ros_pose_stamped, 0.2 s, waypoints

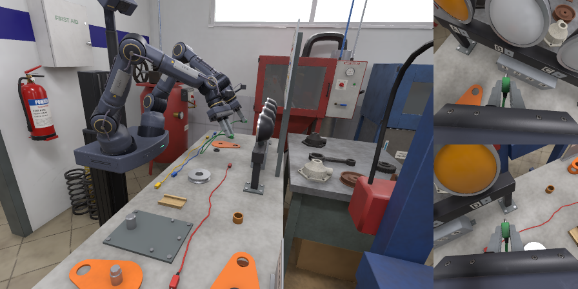R 596 -104 205, 53 -22 -82, -37 -93 0, 15. L 606 172 204, 54 21 -82, 36 -93 -1, 15. Base. Camera 781 -970 490, -25 90 -36, 96 28 4
right_pose: {position: {x: 0.5964, y: -0.1042, z: 0.2045}, orientation: {x: 0.937, y: -0.181, z: 0.294, w: 0.059}}
right_gripper: {position: 0.0147}
left_pose: {position: {x: 0.6065, y: 0.1723, z: 0.2043}, orientation: {x: -0.937, y: -0.175, z: -0.297, w: 0.059}}
left_gripper: {position: 0.0147}
base: {forward: 0.0000, left: 0.0000, turn_left: 0.000}

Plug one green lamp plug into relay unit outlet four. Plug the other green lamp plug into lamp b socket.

right_pose: {position: {x: 0.5983, y: -0.0506, z: 0.2028}, orientation: {x: 0.946, y: -0.128, z: 0.295, w: 0.039}}
right_gripper: {position: 0.0004}
left_pose: {position: {x: 0.6104, y: 0.1845, z: 0.2014}, orientation: {x: -0.946, y: -0.123, z: -0.299, w: 0.038}}
left_gripper: {position: 0.0000}
base: {forward: 0.0005, left: 0.0006, turn_left: 0.001}
